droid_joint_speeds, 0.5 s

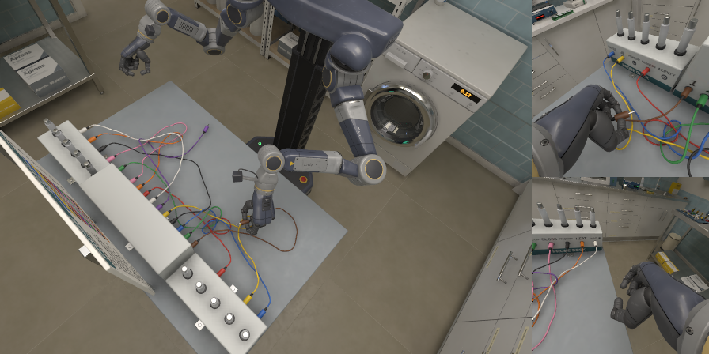R joints 87 38 -52 114 44 -88 34, 441 -399 131, 24 35 -91, 82 -58 0, 10, tips 17 29 107, 17 65 108, 7 44 74, -10 41 66, -21 39 60. L joints 56 65 -86 101 29 -86 113, 555 274 79, 33 -27 -90, -45 -89 10, 2, tips 18 -34 106, 19 -58 108, 7 -45 63, -10 -43 56, -22 -42 51. Torso joints 577. Base. Camera 804 471 982, -41 -26 -88, -68 73 10

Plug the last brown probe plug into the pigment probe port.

[0.00, 0.00, 0.00, 0.00, 0.00, 0.00, 0.00, 0.89, 0.000, 0.000, 0.000, 0.000, 0.000, 0.000, 0.000, 0.000, 0.000, 0.000, 0.000, 0.000, 0.000, 0.000, 0.000, -0.38, 0.12, 0.27, -0.96, 0.03, 0.06, 0.16, 1.00, 0.001, -0.007, -0.003, 0.001, 0.006, -0.005, 0.000, 0.000, 0.000, 0.000, 0.000, 0.000, 0.000, 0.000, 0.000, 0.000, 0.000, 0.000, 0.000]
